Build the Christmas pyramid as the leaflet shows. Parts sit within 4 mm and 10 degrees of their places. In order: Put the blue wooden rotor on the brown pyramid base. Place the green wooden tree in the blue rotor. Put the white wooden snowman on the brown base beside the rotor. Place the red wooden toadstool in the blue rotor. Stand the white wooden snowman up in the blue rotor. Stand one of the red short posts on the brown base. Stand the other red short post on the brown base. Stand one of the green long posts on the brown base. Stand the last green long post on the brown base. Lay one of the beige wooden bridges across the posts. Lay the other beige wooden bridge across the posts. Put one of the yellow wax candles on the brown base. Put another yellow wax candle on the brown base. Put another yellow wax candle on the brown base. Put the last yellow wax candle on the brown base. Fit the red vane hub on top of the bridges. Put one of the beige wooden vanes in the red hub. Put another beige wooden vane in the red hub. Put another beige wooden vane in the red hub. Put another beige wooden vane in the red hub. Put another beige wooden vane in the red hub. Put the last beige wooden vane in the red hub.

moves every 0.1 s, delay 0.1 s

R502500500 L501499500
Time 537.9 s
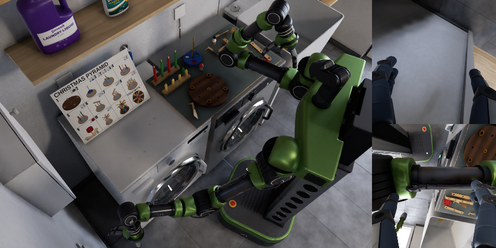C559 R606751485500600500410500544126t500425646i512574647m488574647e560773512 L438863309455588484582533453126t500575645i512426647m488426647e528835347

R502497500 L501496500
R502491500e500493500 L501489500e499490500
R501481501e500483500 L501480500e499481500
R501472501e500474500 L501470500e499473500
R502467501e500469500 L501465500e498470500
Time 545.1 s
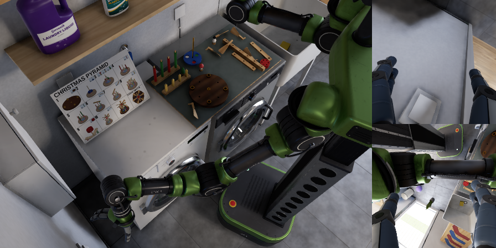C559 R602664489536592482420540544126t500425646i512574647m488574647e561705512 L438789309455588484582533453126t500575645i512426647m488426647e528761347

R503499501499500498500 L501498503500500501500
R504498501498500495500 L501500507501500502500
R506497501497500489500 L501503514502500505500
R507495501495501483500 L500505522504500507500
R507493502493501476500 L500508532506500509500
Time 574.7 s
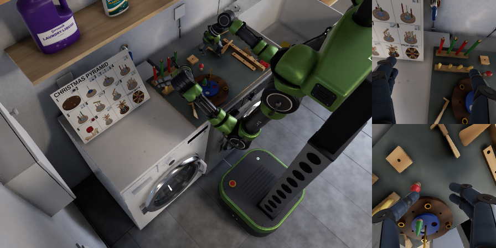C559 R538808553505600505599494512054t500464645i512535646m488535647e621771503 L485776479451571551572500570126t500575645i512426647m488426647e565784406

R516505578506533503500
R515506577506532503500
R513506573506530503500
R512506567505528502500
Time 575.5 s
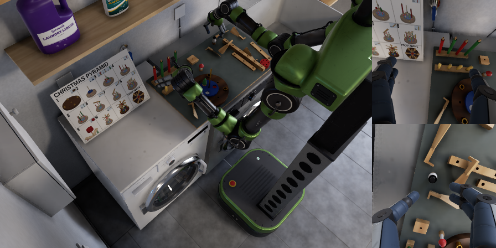C559 R544812591505599510591499459054t500464645i512535646m488535647e619764516 L486776480451571551572501570126t500575645i512426647m488426647e565784406

R503512505
R502507501501501501500
hold
hold
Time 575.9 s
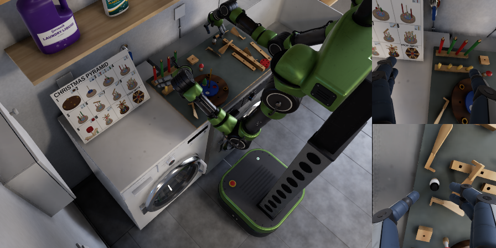C559 R545815593505599510590500456054t500464645i512535646m488535647e619763518 L486776480451571551572500570126t500575645i512426647m488426647e565784406

hold
hold
hold
R500499499
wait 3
R501507500t500504500i500496500m500496500
R502515500t500505500i500495500m500495500
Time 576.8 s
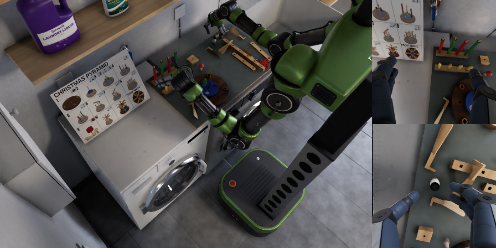C559 R545816593505599511590500456054t500464645i512535646m488535647e619763517 L486776480451571551572500570126t500575645i512426647m488426647e565784406

R503526501t500505500m500495500
R503531502t500505500i500495500m500495500
R503530503t500505500i500495500m500495500
R502525502t500505500i500495500m500495500
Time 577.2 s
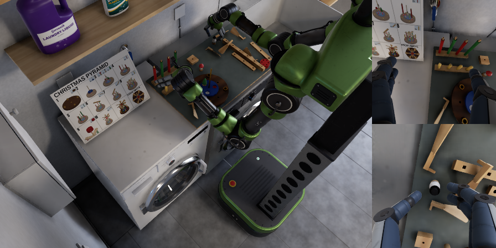C559 R545822593505599510590500456044t500469646i512530647m488530647e619763518 L486776480451571551572500570126t500575645i512426647m488426647e565784406

R502517501t500505500i500495500m500495500
R501510500t500505500i500495500m500495500
Rt500505500i500495500m500495500
Rt500505500i500495500m500495500
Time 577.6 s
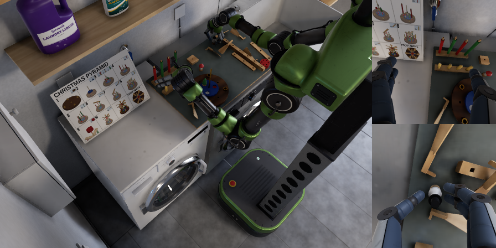C559 R545829594505599511590500456032t500475646i512525647m488525647e618762519 L485776480451571551572501570126t500575645i512426647m488426647e565784406

R501500499t500505500i500495500m500495500
Rt500505500i500495500m500495500
Rt500505500i500495500m500495500
Rt500505500i500495500m500495500
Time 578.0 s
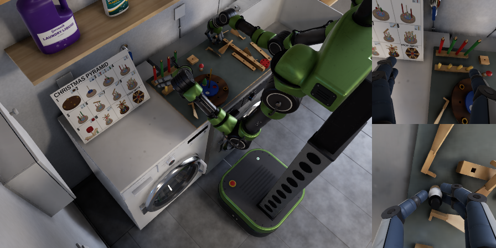C559 R545829594505599511590500456021t500481645i512519647m488519647e618762519 L486776480451571551572500570126t500575645i512426647m488426647e565784406

Rt500501500i500495500m500494500
Rt500503499i500498499m500498499
R501498499t500506497i500496498m500496498
R501492500t500511496i500495498m500494497
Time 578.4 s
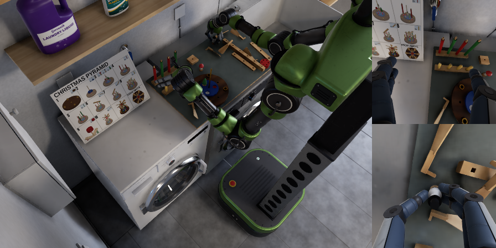C559 R545829594505599511590500456017t500482646i512516647m488516647e618762519 L486776480451571551572500570126t500575645i512426647m488426647e565784406

R501485498t500510496i500494498
R503480491500498500500i500493498m500493498
R506477481500495499500
R509471467500492499500m500492497
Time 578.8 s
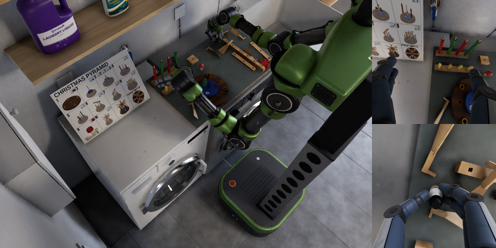C559 R546825593505599511590500456015t500484645i512516647m488517647e620764517 L485776480451571551572501570126t500575645i512426647m488426647e565784406

R511466455499491499500
R512460444499490500500
R512457437499489500500
R512456433498488500500
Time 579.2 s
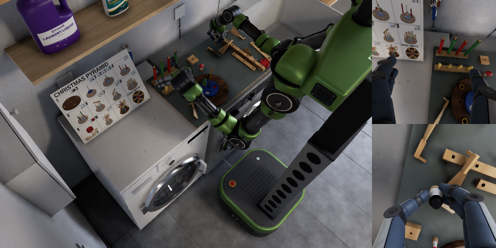C559 R548817583504599511593500464015t500484645i512516647m488516647e624770510 L486776480451571551572500570126t500575645i512426647m488426647e565784406

R511455432498488500500
R509455431498488500500
R508456430498488500500
R506457429499487499500
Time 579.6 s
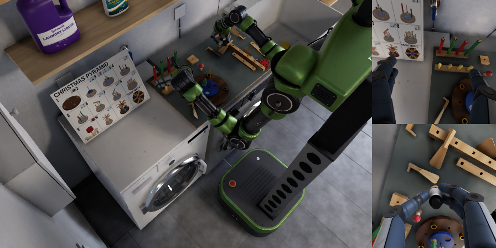C559 R552802560502599510597500477015t500484645i512516647m488516647e631777498 L486776479451571551572500570126t500575645i512426647m488426647e565784406

R505458428499487499500
R503460427499486499500
R500462426499485500500
R497466424499484500500
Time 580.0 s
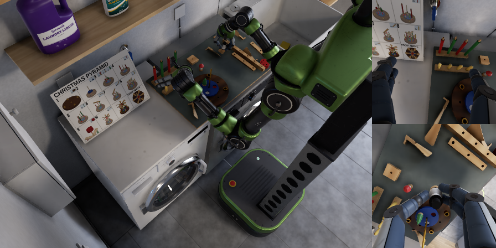C559 R553791541502599510599500489015t500484645i512516647m488516647e632779493 L485776479451571551572500570126t500575645i512426647m488426647e565784406

R494471423500483500500
R489480422501481499500
R484491423502479499500
R478507430502477498500
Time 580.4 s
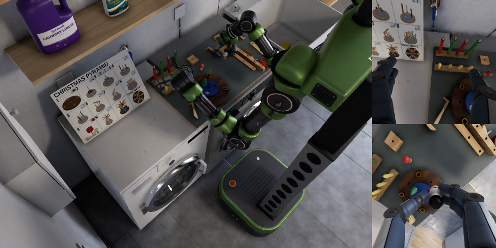C559 R552781518500599511600500506015t500484645i512516647m488516647e632780487 L485776479451571551572500570126t500575645i512426647m488426647e565784406

R473524439503477499500
R470543453503478498500
R470557466503481499500
R471565479503484499500
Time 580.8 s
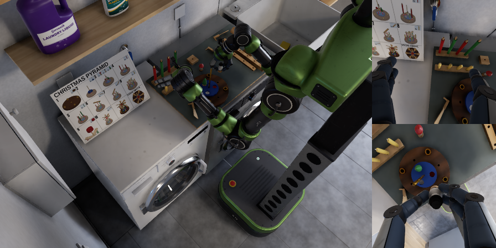C559 R544786498499599515595497530015t500484645i512516647m488516647e631780480 L485776479451571551572500570126t500575645i512426647m488426647e565784406

R474568489503488500500
R479562496502492500500
R486553501
R492541502501498500500
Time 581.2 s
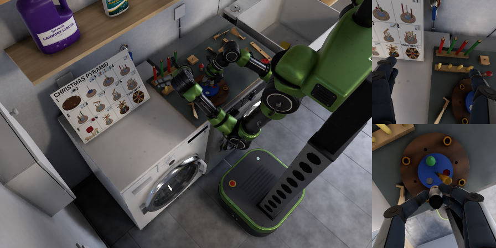C559 R535808493498598518590494544015t500484645i512516647m488516647e633781478 L485776479451571551572500570126t500575645i512426647m488426647e565784406

R497531502
R499520501
R501510500500500501500
hold
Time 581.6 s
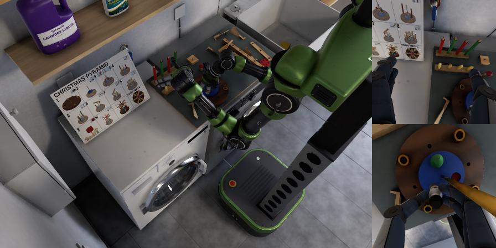C559 R533817494498598518589493545015t500484645i512516647m488516647e633781478 L485776479451571551572500570126t500575645i512426647m488426647e565784406

hold
hold
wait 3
R501499501t500507498i500492497
hold
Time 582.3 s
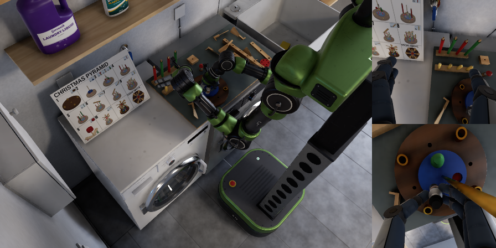C559 R533818494497598518589494545015t500484645i512516647m488516647e634781478 L485776479451571551572500570126t500575645i512426647m488426647e565784406

hold
R501500500
R499501500502500501500
R499502500
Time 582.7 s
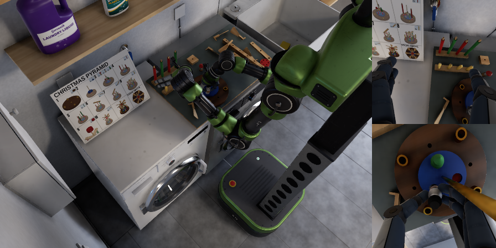C559 R533818494497598518589494545015t500484645i512516646m488516646e634781478 L485776479451571551572500570126t500575645i512426647m488426647e565784406

R499504500
R501505500
R501506500
R501506500
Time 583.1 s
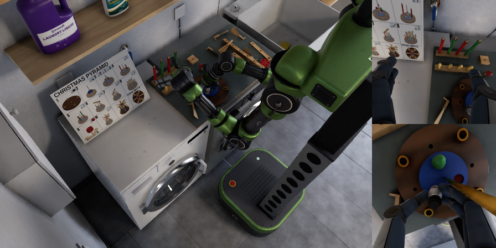C559 R533820494497598520589494545015t500484645i512516646m488516646e634781478 L485776479451571551572500570126t500575645i512426647m488426647e565784406

R501506500
R501505499
hold
hold
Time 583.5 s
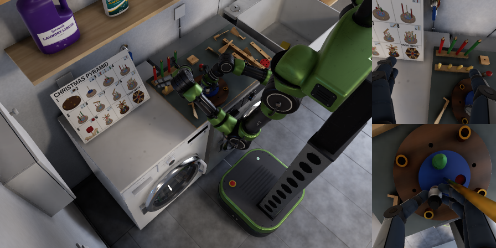C559 R533821494497598520589494545015t500484645i512515646m488516646e634782478 L485776479451571551572500570126t500575645i512426647m488426647e565784406

hold
Rt500507498i500495499m500495499
R502500500t500502499i500498499m500498499
Rt500499500i500501500m500501500
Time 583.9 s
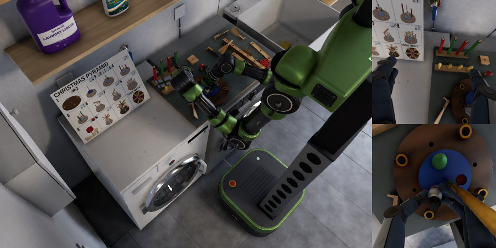C559 R532822494497598520589494545015t500484645i512515646m488516646e634782478 L485776479451571551572500570126t500575645i512426647m488426647e565784406

Rt500498500i500502500m500502500
Rt500497500i500504500m500504500
R501498500t500496500i500504500m500505500
R501491499t500488500i500512500m500512500
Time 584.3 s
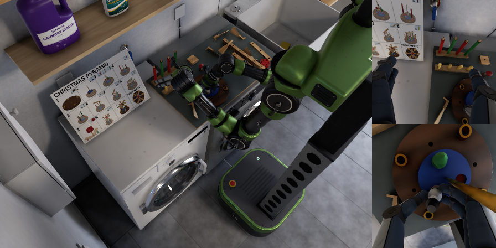C559 R533822494497598520589494545021t500481646i512518646m488519646e634782478 L485776479451571551572500570126t500575645i512426647m488426647e565784406

R502482497t500483500i500516501m500516500
R502473495
R502468493501499500500i500509500
R503468493503497500500
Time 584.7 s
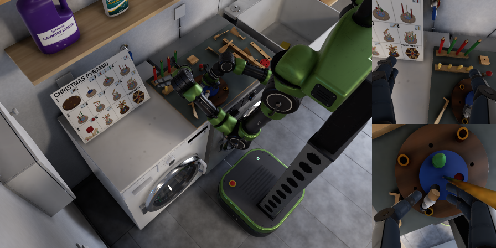C559 R533818493497598520589494545048t500466646i512531647m488532647e634781478 L485776479451571551572500570126t500575645i512426647m488426647e565784406

R505471493507493499500t500499500
R510478496514486498500i500501500
R515484499520479497500
R519489502524474496500
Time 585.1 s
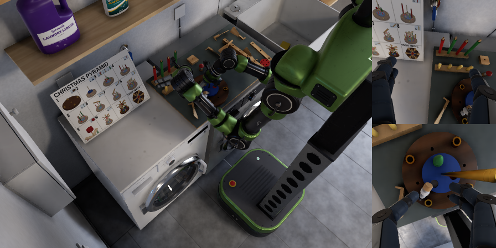C559 R534809491496597526586491550055t500463646i512535646m488535646e633781477 L485776479451571551572500570126t500575645i512426647m488426647e565784406

R521491506526470496500
R521493509526468495500
R520494513525467494500
R518495515524466494500
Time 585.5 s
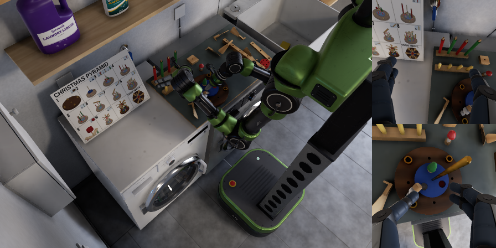C559 R540806494486586550565470570055t500463646i512535646m488535646e641783475 L485776479451571551572500570126t500575645i512426647m488426647e565784406

R515495518523466493500
R513497520522465492500
R511497521522465492500
R508498522521464491500
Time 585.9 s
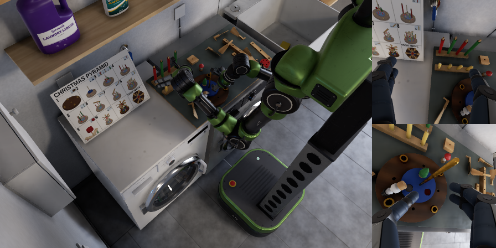C559 R543804499474575561539451578055t500463646i512535646m488535646e646784474 L485776479451571551572500570126t500575645i512426647m488426647e565784406

R507498523521464491500
R504499524520464490500
R503500525519464489500
R501500526518464488500
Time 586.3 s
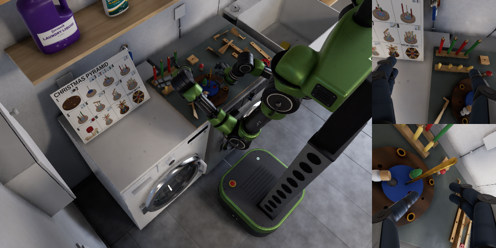C559 R545804506456564563504432573055t500463646i512535646m488535646e651785475 L485776479451571551572500570126t500575645i512426647m488426647e565784406

R499500526518464488500
R497501526517463487500
R496501525517463487500
R495501526516464486500
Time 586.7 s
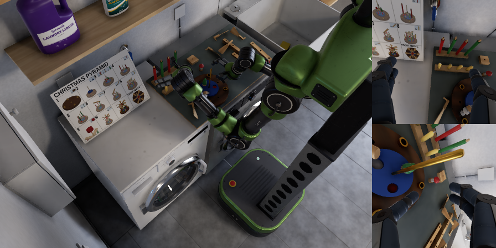C559 R544804514441559555471421554055t500463646i512535646m488535646e652785476 L485776479451571551572500570126t500575645i512426647m488426647e565784406

R494502525516464485500
R492502526516464484500
R491502525515464483500
R490502525514464482500
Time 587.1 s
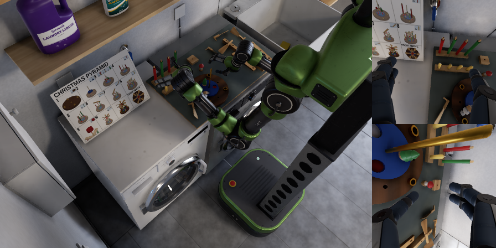C559 R541805522430561538441421518055t500463646i512535646m488535646e646784479 L485776479451571551572500570126t500575645i512426647m488426647e565784406

R489503524513465480500
R489503523513465479500
R487503522512466479500
R487503521511466478500
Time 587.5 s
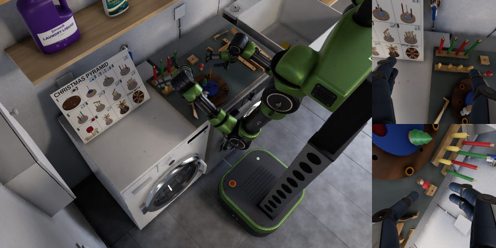C559 R538806529432569523427432487055t500463646i512535646m488535646e639783483 L485776479451571551572500570126t500575645i512426647m488426647e565784406

R486503520511467477500
R486504519510467475500
R485504518509468474500
R485505516508469473500
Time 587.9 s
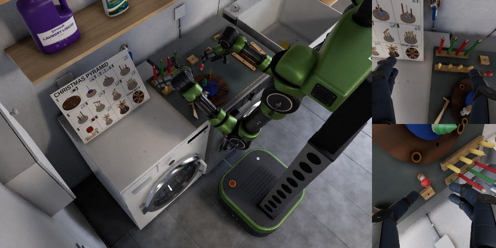C559 R533808536446584509425457450055t500463646i512535646m488535646e624776490 L485776479451571551572500570126t500575645i512426647m488426647e565784406

R485505514507469472500
R485506511506470471500
R486505509505471470500
R489505507503473471500
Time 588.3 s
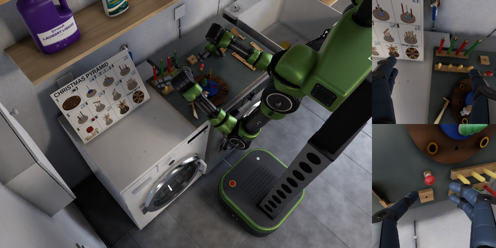C559 R529810539468595502435479427055t500463646i512535646m488535646e614770493 L485776479451571551572500570126t500575645i512426647m488426647e565784406

R491506505501476473500
R495511502500483481500
R498515500
R501513500
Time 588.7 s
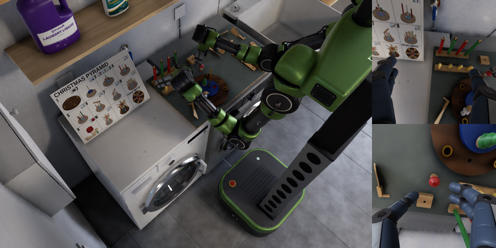C559 R525813541498600500455499411055t500463646i512535646m488535646e600759496 L485776479451571551572500570126t500575645i512426647m488426647e565784406

R502508500
hold
hold
hold
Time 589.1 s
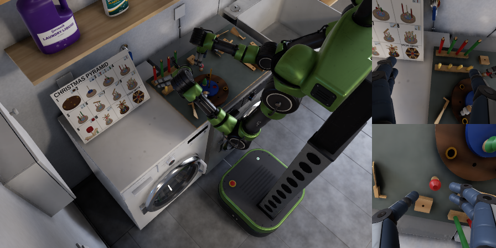C559 R526816541500600500456500410055t500463646i512535646m488535646e600759496 L485776479451571551572500570126t500575645i512426647m488426647e565784406

hold
R502507500t500504500i500496500m500496500
R502514501t500505500i500495500m500495500
R503524501t500505500
R502528501t500505500i500495500m500495500
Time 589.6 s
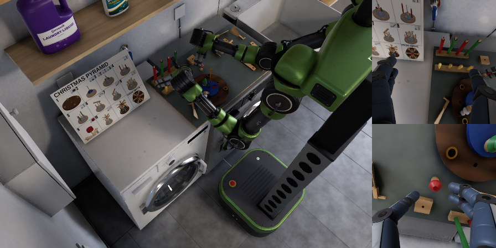C559 R526817541500600500456500410050t500466646i512533647m488533646e600759496 L485776479451571551572500570126t500575645i512426647m488426647e565784406

R502528500t500505500i500495500m500495500
R502523499t500505500i500495500m500495500
R502515499t500505500i500495500m500495500
R502509499t500506500i500495500m500495500
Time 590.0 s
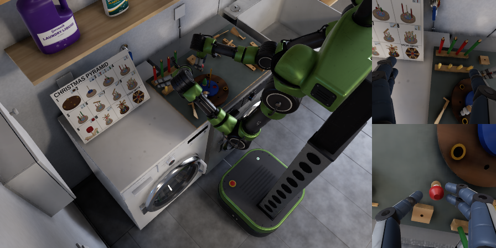C559 R526826542500600500456500410039t500472646i512528647m488527646e599758496 L485776479451571551572500570126t500575645i512426647m488426647e565784406

Rt500505500i500495500m500495500
Rt500506500i500495500m500495500
Rt500506500i500495500m500495500
Rt500505500i500495500m500495500
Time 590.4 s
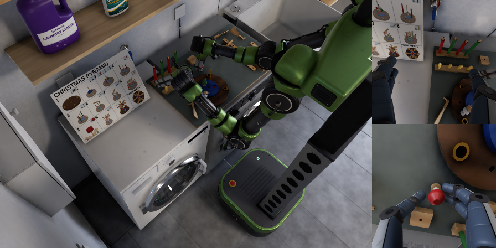C559 R526828541500600500456500410027t500478646i512522647m488522646e599758496 L485776479451571551572500570126t500575645i512426647m488426647e565784406

Rt500506500i500495500m500495500
Rt500506500i500495500m500495500
Rt500506500i500495500m500495500
Rt500506500i500495500m500495500
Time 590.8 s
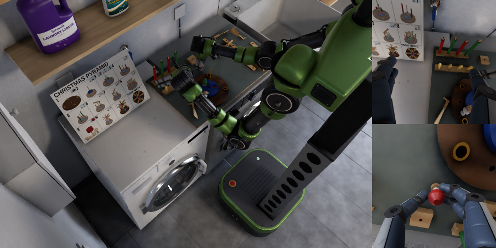C559 R526828541500600500456500410015t500485646i512516647m488516646e599758496 L485776479451571551572500570126t500575645i512426647m488426647e565784406

Rt500506500i500495500m500495500
Rt500506500i500495500m500495500
Rt500501500i500495500m500495500
Rt500504498i500498499m500498499
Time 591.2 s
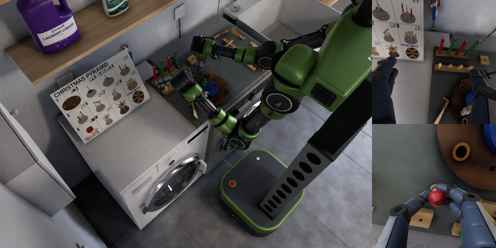C559 R526828541500600500456500410004t500491646i512512647m488512647e599758496 L485776479451571551572500570126t500575645i512426647m488426647e565784406

Rt500507496i500496498m500496498
Rt500511495i500494497m500495497
R501498500m500494497
R502491500m500494498
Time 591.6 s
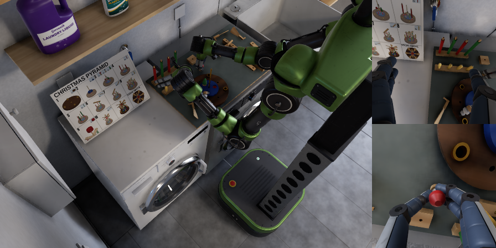C559 R526828541500600500456500410002t500491645i512511646m488511646e599758496 L485776479451571551572500570126t500575645i512426647m488426647e565784406

R504483499500498500500i500494498m500494498
R512477494498492500500
R522474487496484501500
R534472476495474502500
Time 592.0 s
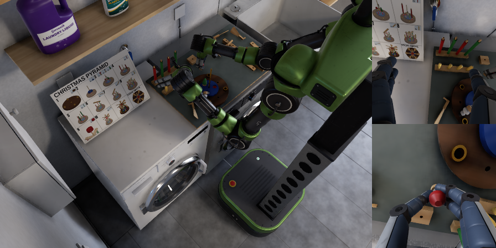C559 R527825541500600499458499409001t500492645i512510646m488510646e601760496 L485776479451571551572500570126t500575645i512426647m488426647e565784406

R541472466494467502500
R540476455495461503500
R534480446497459503500
R524487437499459504500
